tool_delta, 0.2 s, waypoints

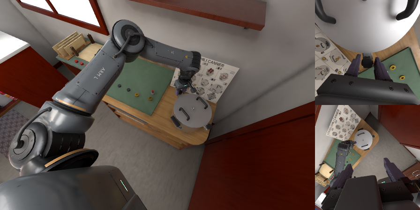R 220 44 126, 5 98 19, 41 16 -90, 94. L 158 614 414, 0 100 0, -95 0 -32, 40. Base. Head 47 63. Camera 789, 0 89 46, 100 0 0

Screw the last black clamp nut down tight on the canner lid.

L500499498500500485505 B500500500
